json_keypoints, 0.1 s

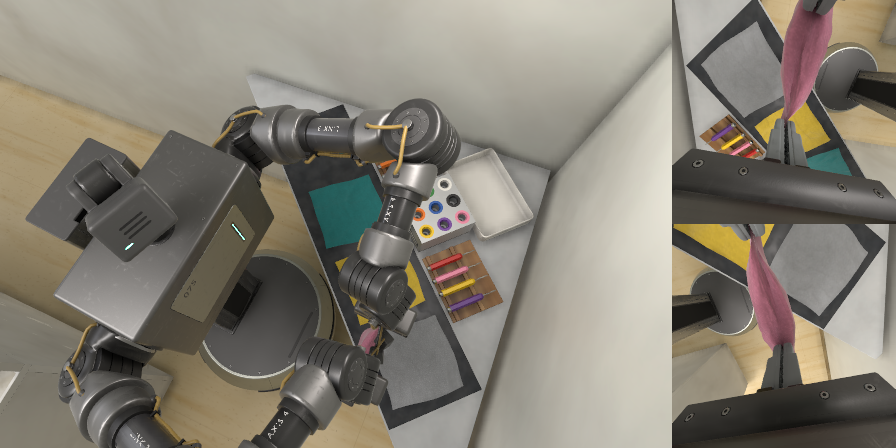R 455 -68 1015, 1 -1 -100, 100 0 1, 2. L 454 66 1014, 1 0 -100, -100 0 -1, 3. Base. Camera 476 -83 1969, -20 29 -93, 89 45 -6
{"right": {"points": [453.8, -67.1, 1135.3, 444.2, -67.9, 1015.2, 466.0, -67.9, 1015.4]}, "left": {"points": [452.9, 65.5, 1133.8, 443.0, 66.1, 1013.7, 465.7, 66.1, 1014.0]}, "base": [0.0, 0.0, 0.000]}

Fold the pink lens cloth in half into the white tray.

{"right": {"points": [460.6, -67.0, 1132.2, 449.1, -67.9, 1012.2, 472.6, -67.9, 1012.2]}, "left": {"points": [459.6, 65.4, 1130.9, 448.2, 66.1, 1010.9, 471.9, 66.1, 1010.9]}, "base": [44.1, 0.0, 0.000]}
